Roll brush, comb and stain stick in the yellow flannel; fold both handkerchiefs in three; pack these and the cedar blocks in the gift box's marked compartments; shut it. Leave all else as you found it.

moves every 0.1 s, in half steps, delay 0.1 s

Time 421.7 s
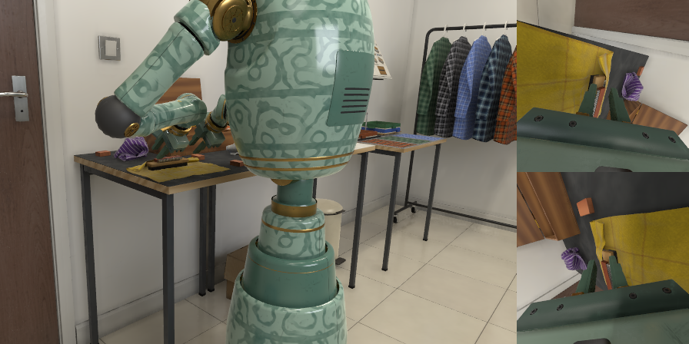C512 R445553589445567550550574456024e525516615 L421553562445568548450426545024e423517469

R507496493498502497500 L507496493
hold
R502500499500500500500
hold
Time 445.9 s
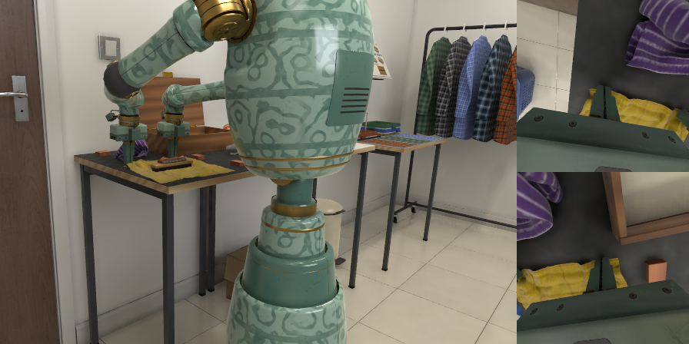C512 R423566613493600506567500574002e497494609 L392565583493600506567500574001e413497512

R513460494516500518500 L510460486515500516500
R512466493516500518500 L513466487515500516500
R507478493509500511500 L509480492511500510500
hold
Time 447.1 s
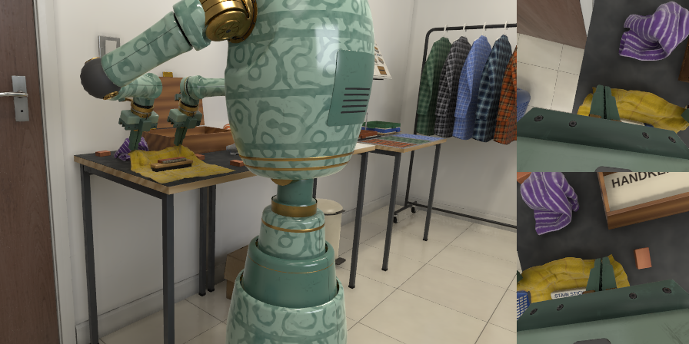C512 R429552609469591529567500575002e510495624 L398552577469591527566500575001e407497492

R523486481516500518500 L525484480517500520500
R524490478518500517500 L527488476517500520500
R524492478519500519500 L528490473517500520500
R526494477517500520500 L529494475517500520500
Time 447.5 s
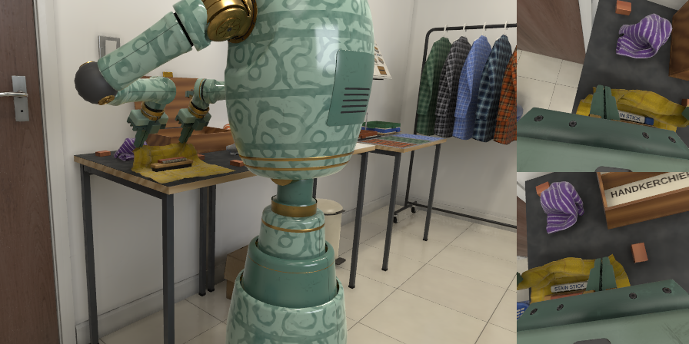C512 R434549604456580540567500575002e515498626 L404549572456581539566500575001e408500482

R527498476517500520500 L529498475517500520500
R529504475517500520500 L529504475519500519500
R527508476517500520500 L527506476518500517500
R526512477518500517500 L527512476516500518500
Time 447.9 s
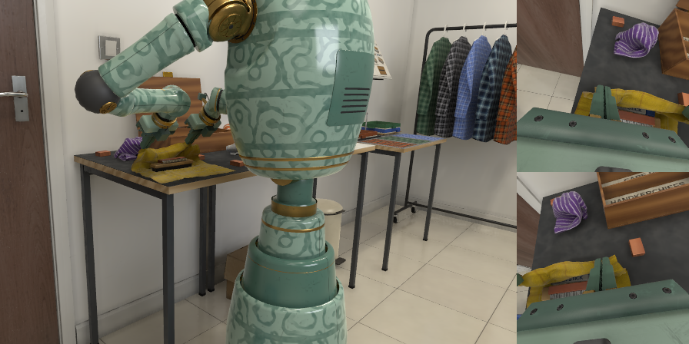C512 R440549599444567549566500575002e519504625 L410549566445567549566500575001e411504474

R526514477518502517500 L527514476517500520500
R524518478516502518500 L526518477517500520500
R522520479517500520500e509524480 L524520478517500520500
R520518483515500516500 L520520483516500518500
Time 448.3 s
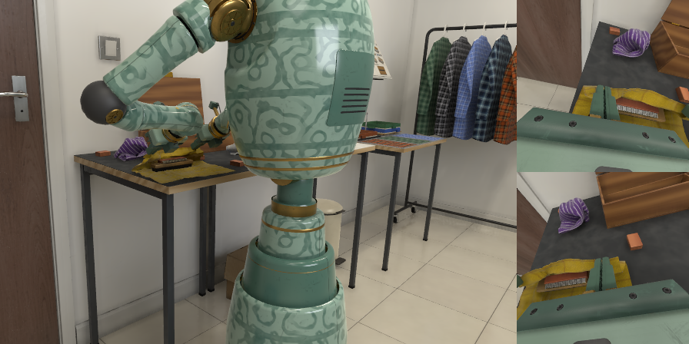C512 R445553594436551558567500574002e523511620 L416552561436552557566500575001e417509468

R516516485513500513500 L515518486514500515500
R511514488509500511500 L512512490509500511500
R507510493507500507500 L509508492507500507500
R505506497 L504504495
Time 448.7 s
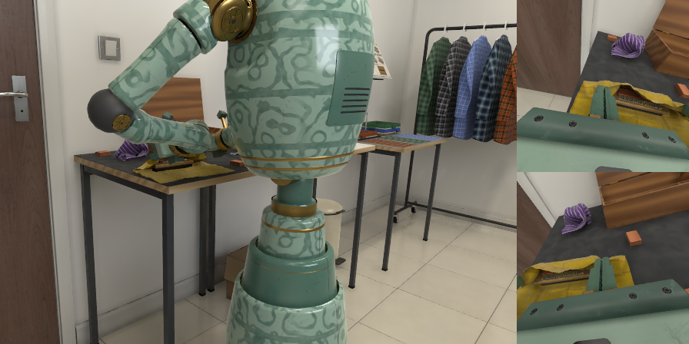C512 R448556591432539562567500574002e524515616 L419556558431539561566500575001e421513465

R502502499501500502500 L502502499501500502500
hold
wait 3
R501498502
R499500503
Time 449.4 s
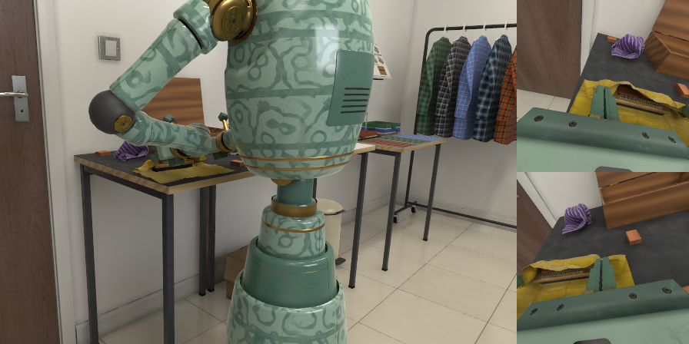C512 R448557591431538562567500574002e525516615 L419556558431538561566500575001e422514465

R501500502
hold
hold
hold
R503502498 L504502495
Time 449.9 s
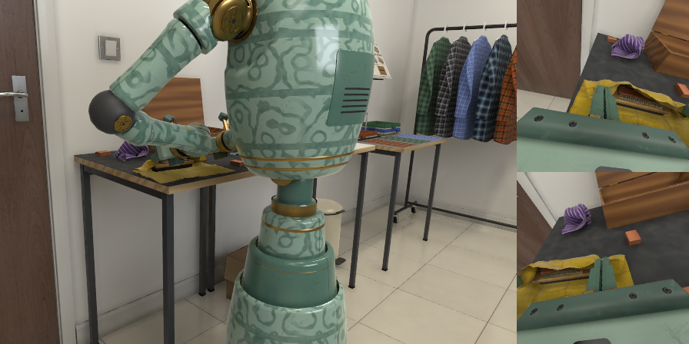C512 R449557591431538562567500574002e525516615 L419556558431538561566500575001e422514465

R507506496 L507506493
R508506495 L507506493
R510506494 L506506491
R510506494 L506506491
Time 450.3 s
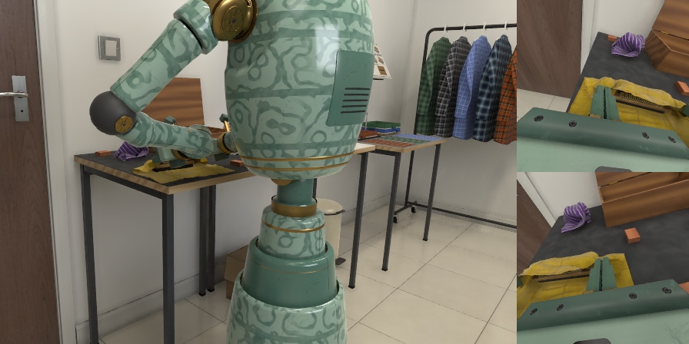C512 R450558590431538562567500574002e525517615 L420557557431538561566500575001e422514464

R508506495 L505506492
L504502495
hold
hold
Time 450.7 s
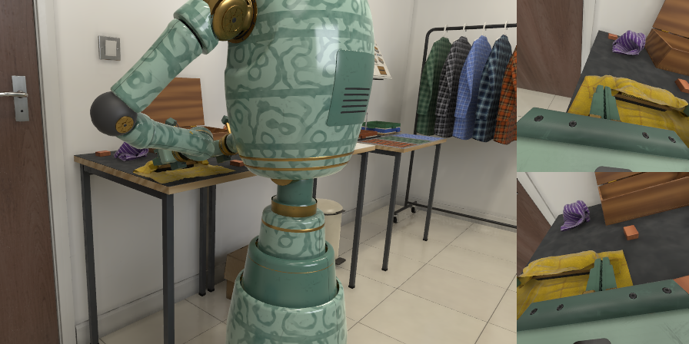C512 R451559589431538562567500574002e526518614 L421558555431538561566500575001e423515464

L500500500
R502500499500500500524 L500500500500500500525
hold
hold
hold
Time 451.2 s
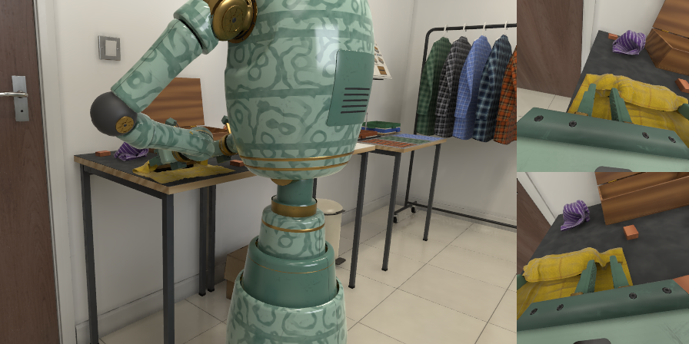C512 R451559589431538562567500574026e526518614 L421558555431538561566500575026e423515464

hold
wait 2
R508496497499500498500 L505496492499500498500
R516492492497500495500 L509492485495500496500
R520488487492500491500 L514488482492500491500
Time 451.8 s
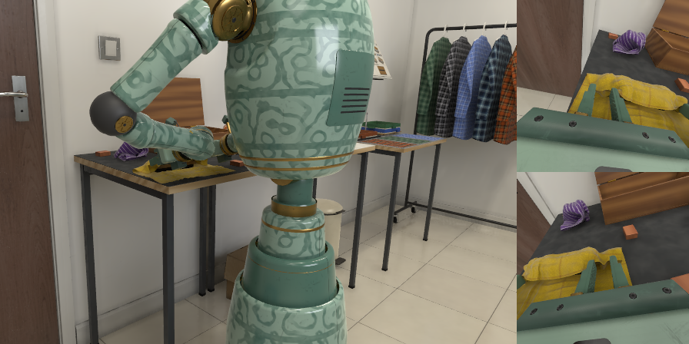C512 R452559589432539562567500574026e527518614 L422558554431539561566500575026e423515463

R519484486487500487500 L515486483489500486500
R518484487484500482500 L515484483484500482500
R512486490484500482500 L514484484480500479500e486484497
R507492493491500489500 L514486489481500481500
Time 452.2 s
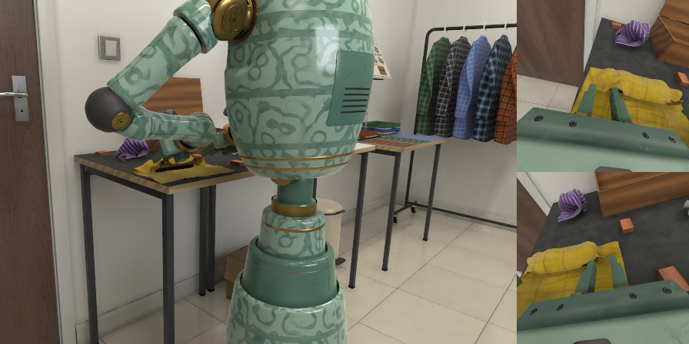C512 R457556586437553557567500575026e530519615 L425555550437553556566500575026e422512460

L511488491485500484500
R500498500 L507492493
L502496499498500497500
hold
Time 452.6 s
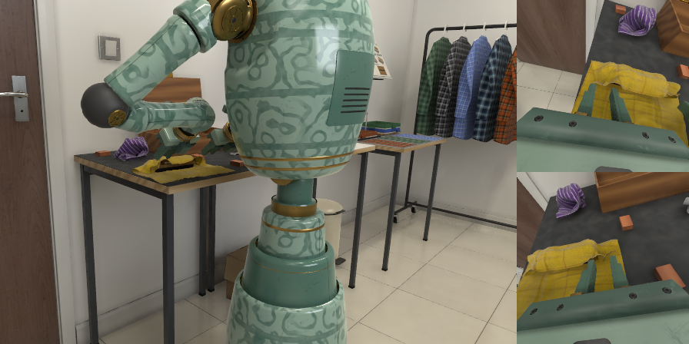C512 R457555585438556555567499575026e530519616 L427553549443564551567500575026e420510460

hold
hold
hold
Re486488509
Re472476515
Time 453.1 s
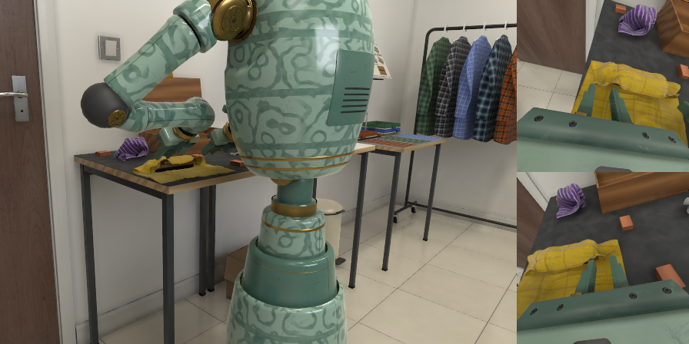C512 R457555585438556556567500574026e530519616 L427553549443564551567500575026e420510460

R500500500e464468518
Re461464517
R503500501495500496500e469470515 L501500497496500498500
R506500498492500491500e482478513 L504502495493500493500
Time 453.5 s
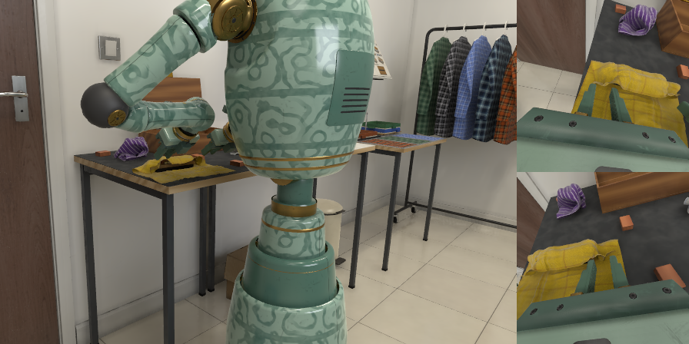C512 R457555586438556555567500575026e523512619 L427553549443564551566500575026e420510460

R507502496486500485500 L506502494487500487500
R508502495482500478500 L507502493484500482500
R510500494479500478500 L509502492483500480500
R512500493479500478500 L510502489480500479500
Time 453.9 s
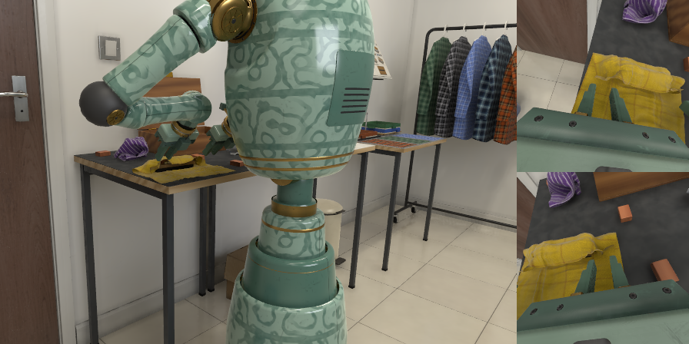C512 R459555585446569548567500575026e521508622 L428554547451575544566500575026e419510461

R512500493481500477500 L511502488480500479500
R512500493478500476500 L511502491483500480500
R514502491478500476500 L512504490483500480500
R517502489479500478500 L513504487480500479500
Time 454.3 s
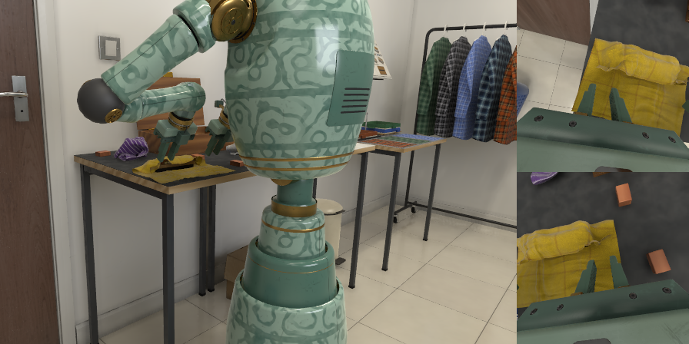C512 R461556583460585535567500575026e521505625 L431554545464587533567500575026e417508463

R518502487480500479500 L515504486480500479500
R520504483479500478500 L518506484480500479500
R525506480481500477500 L519508481482500478500
R527506476481500477500 L522510479482500478500
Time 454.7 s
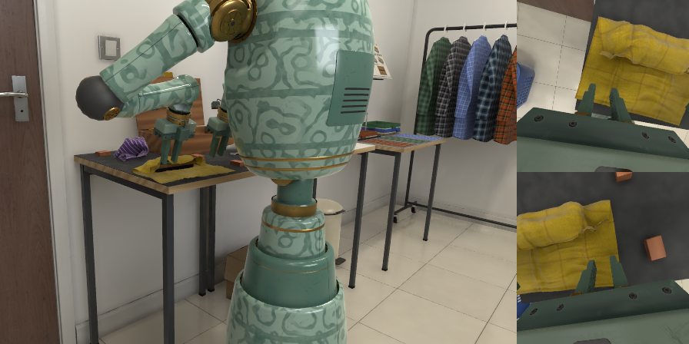C512 R465557580476595521567501574026e521503627 L434556542478596519567500574026e415507466

R530508472479500478500 L526510477481500481500
R531510471479500478500 L527512476481500481500
R531512474482500478500 L526512477483500480500
R526508477484500482500 L521508480485500484500
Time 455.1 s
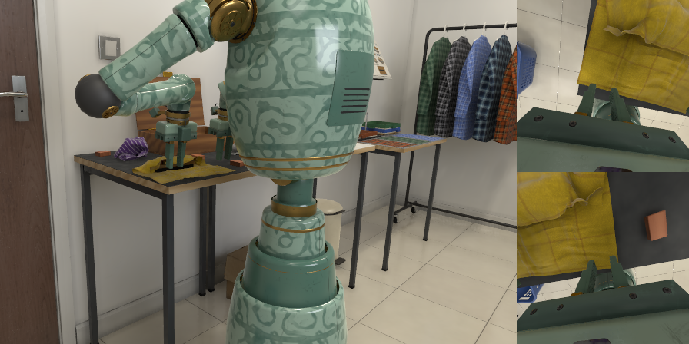C512 R472559574492600506567500574026e521503627 L440558537493600506567500574026e414506468

R520506483487500487500 L514506484490500488500
R514504489492500491500 L512504490492500491500
R507502493496500493500 L508502495
R503500498
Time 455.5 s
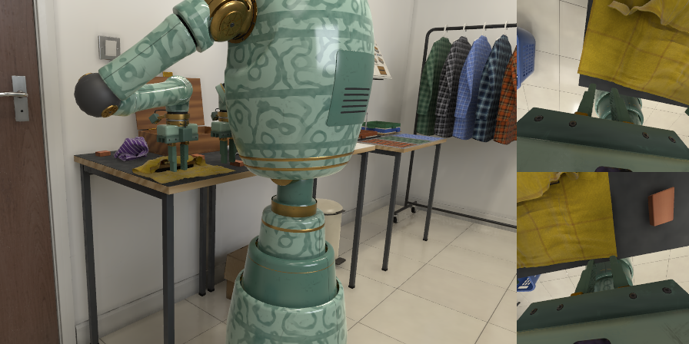C512 R476560570502600498567500574026e522503627 L443560534502600498567500574026e413506469

hold
hold
R497508495500504500500 L492508498500502500500
R493516488500508500500 L483516496500504500500
R491518486500510500500 L482518495500504500500
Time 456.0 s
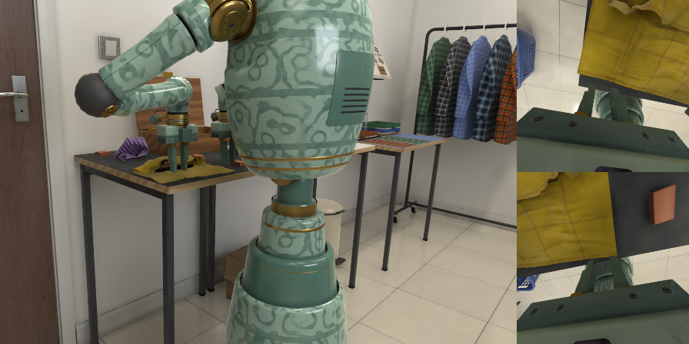C512 R476561570503600497568500574026e522504626 L442560534502600498567500574026e413506468

R494518490501508502500 L486518497500504500500
R497522495 L492520498
R498520497500502500500 L497522499
R501512497 L499514498
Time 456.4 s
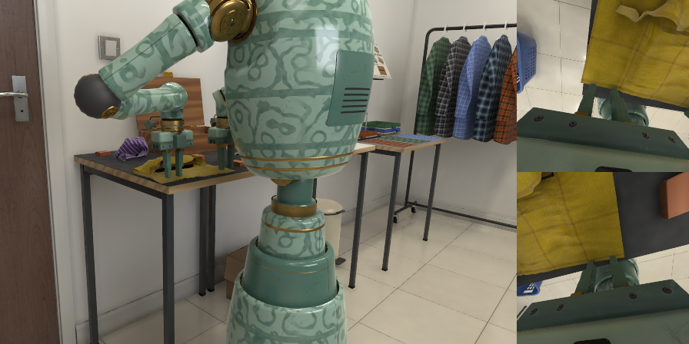C512 R474566568502600498572500570026e521507624 L439565533502600497569500572026e414506466

hold
R500500500
hold
hold
R500500500 L500502500
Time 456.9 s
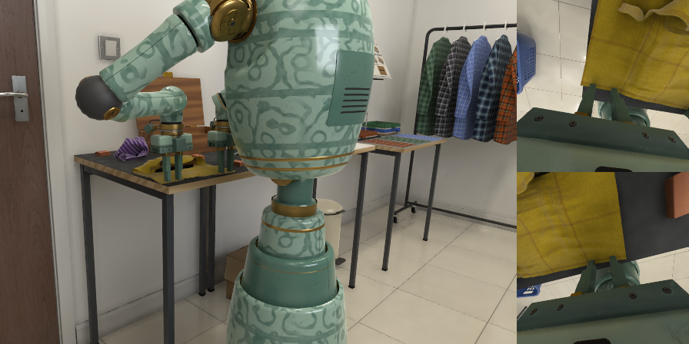C512 R474568568503600498572500569026e521507623 L439567533502600497569500572026e415507466

R502502499 L501504502
R502504499 L503504501
R500504500 L502504499
R500504500
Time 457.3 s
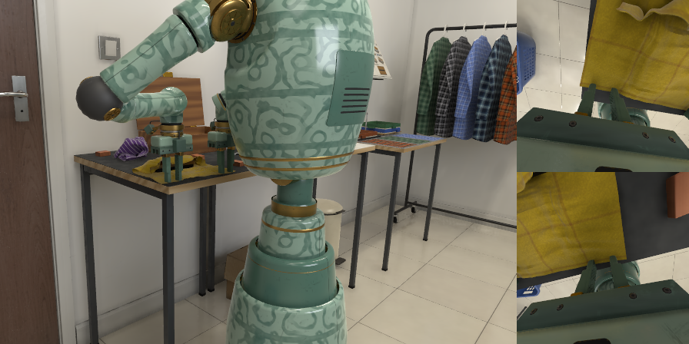C512 R474568568502600498572500569026e521508623 L439567533502600497569500572026e415507466

L500504500
R498504497 L502504503
R493504493 L506504506
R492504491 L510504508
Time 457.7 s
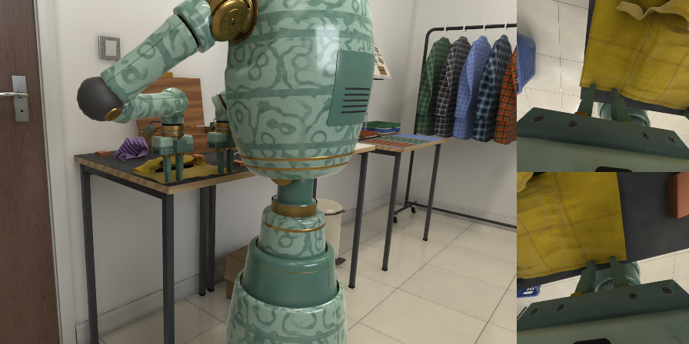C512 R474568567502600498572500569026e521508622 L440568534502600498569500572026e415508466

R492504491 L510504508
R493504493 L510504508
R494502494
L504502502
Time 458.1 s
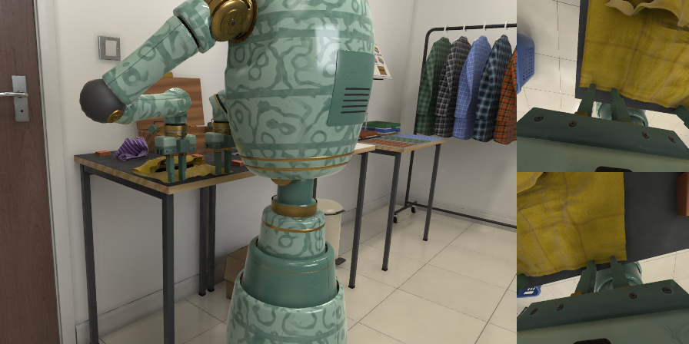C512 R472568565502600498572500569026e519508621 L441568535502600498569500572026e416509469

hold
hold
hold
hold
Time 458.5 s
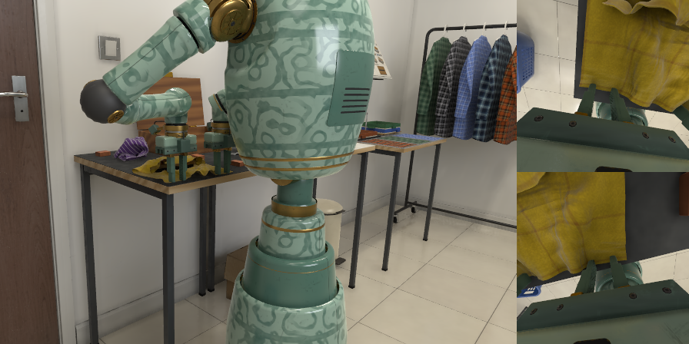C512 R472568565502600498572500569026e519508620 L442568535502600498569500572026e416509469

R500502500500500500494 L500504500500500500494
hold
R500504500500500500494 L500502500500500500494
L500502500500500500494
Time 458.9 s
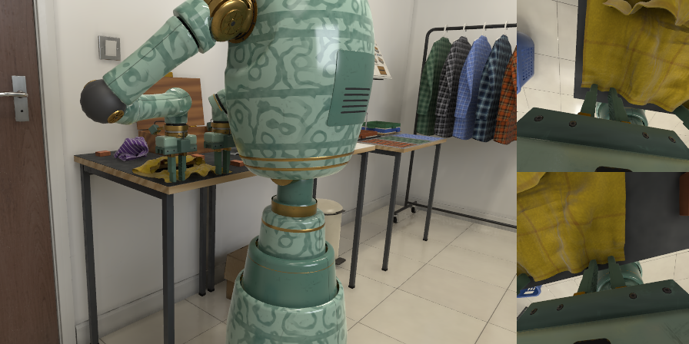C512 R472568565502600498572500569013e519508620 L442568536502600498569500572020e416509469

R502504499500500500495 L500504500
L500504500499500498495
R503504501499500498497
L499504498500500500497
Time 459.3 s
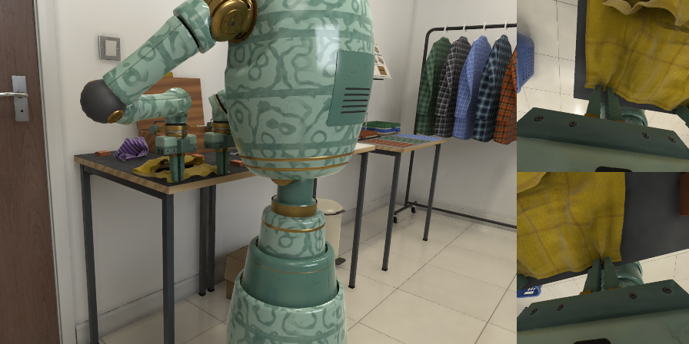C512 R472568565502600498572500569002e519508620 L442568536502600497569500572008e416509469

R501504502500500500497
L500502500500500500497
hold
R500502500500500500504 L500504500
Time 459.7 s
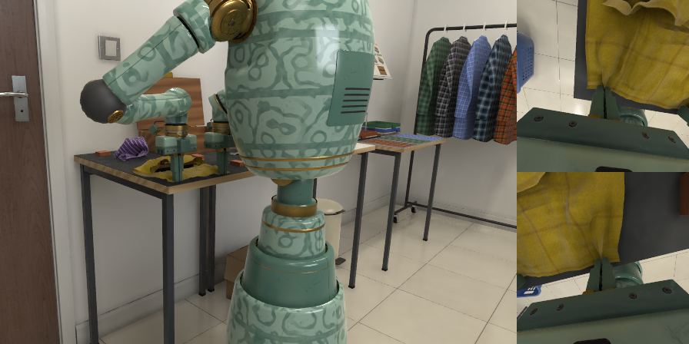C512 R472568565502600498572500570002e519508620 L442568536502600498569500572002e416509469

L499504498500500500504
R501504502
hold
hold
hold
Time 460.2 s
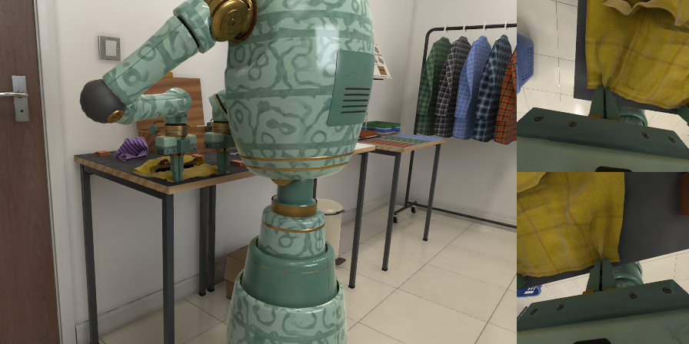C512 R472568565502600498572500570002e519508620 L442568536502600498569500572002e416509469

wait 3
R499492503499498498500 L498492501
R497478507498496497500 L495478503499498498500
R493462511498492497500 L490462506498496497500
R492450514499490498500 L486452509496496498500
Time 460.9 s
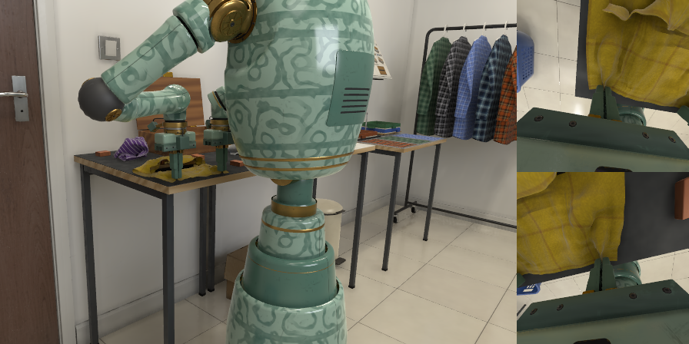C512 R471565566503600497570500571002e518507621 L441565536503600498569500573002e415508469

R487446517498494497500 L484448512496496498500
R484450520497496495500 L482450516495498496500
R479452523495498496500 L481452519495500496500
R475454525495500496500 L481454522495500496500
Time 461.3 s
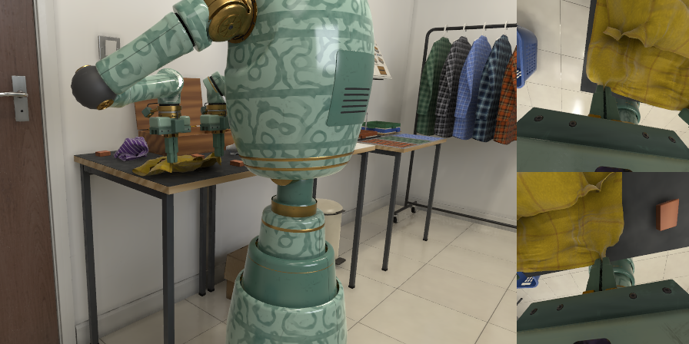C512 R468554570506600495567500575002e515499625 L437553539505600495567500574002e410502473

R473460529496500493500 L477458527496500493500
R471464530496500493500 L473464529496500493500
R468470532494500494500 L471468530494500494500
R466474533494500494500 L468472532494500494500
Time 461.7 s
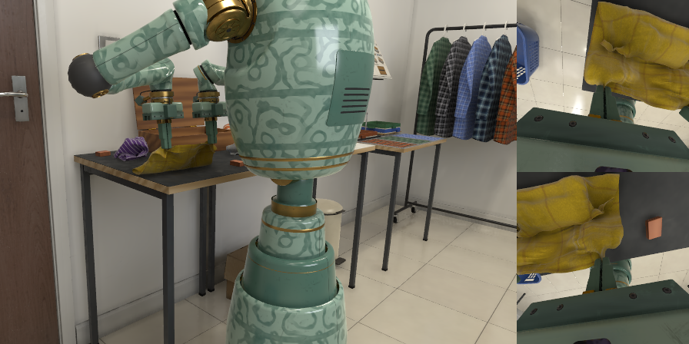C512 R462545576510599491567500574002e512492628 L431545545510599491567500574002e406496480

R464480537493500493500 L466478533493500493500
R465486534494500494500e487492494 L468484532493500493500
R479492520498500497500e491498494 L479492520
R494496506
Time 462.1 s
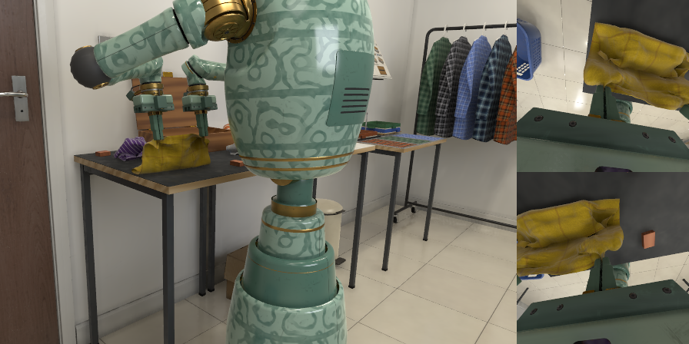C512 R454541584515598486567500574002e509488628 L424540552516598486567500574002e403491488

hold
R502500499
hold
hold
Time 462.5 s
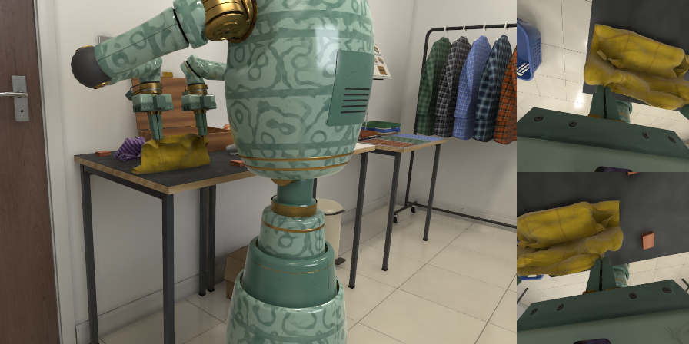C512 R454541584516598486567500574002e508488627 L424540552515598486567500574002e404491488

L500500500
L500502500
hold
hold
hold
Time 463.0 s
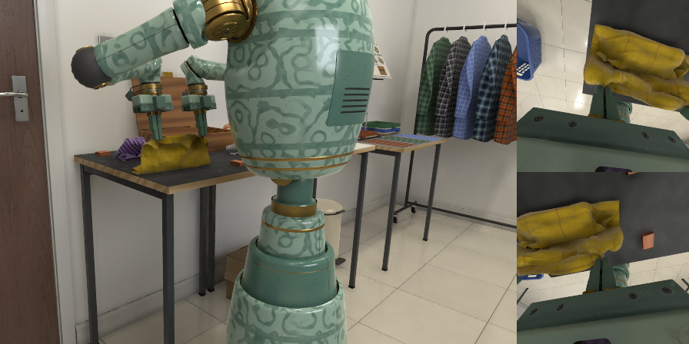C512 R454541584516598486567500574002e509488627 L424541552515598486567500574002e404491489

hold
hold
hold
hold
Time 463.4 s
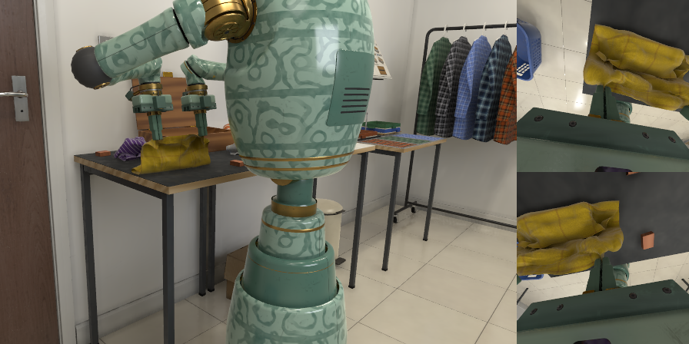C512 R454541584516598486567500574002e509488627 L424541552515598486567500574002e404491489

hold
hold
hold
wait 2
R499498503 L497498502
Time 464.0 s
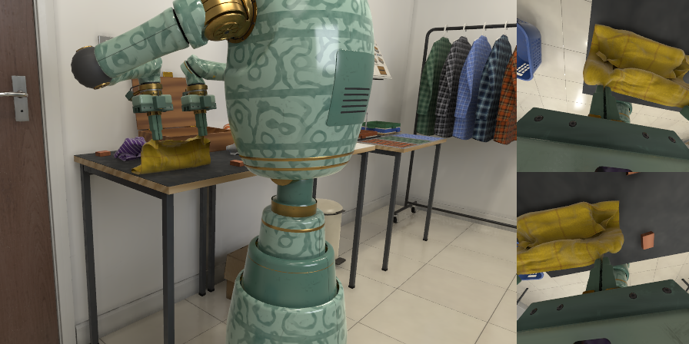C512 R454541584516598486567500574002e509488627 L424541552515598486567500574002e404491489

R485498517496500498500 L485498517498500497500
R468498532494500494500 L471498530494500494500
R461502539494500494500 L464502537494500494500
R461508539497500495500 L462508538495500496500
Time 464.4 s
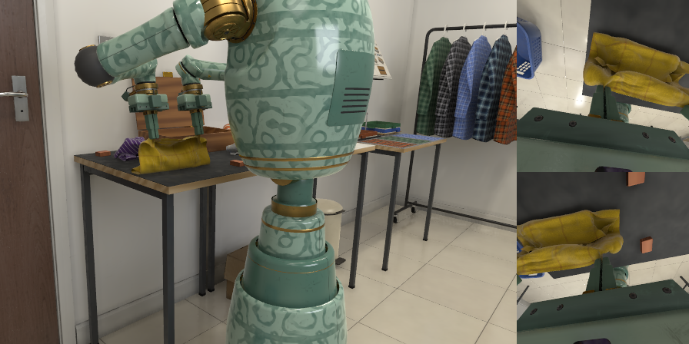C512 R449541589519597483567500574002e507487626 L419541557518597483567500574002e404491493

R462516538 L464516537e516514540
R464522537 L467524535
R466532533502500503500 L471532530504500502500
R470538531504500507500 L473540529506500506500
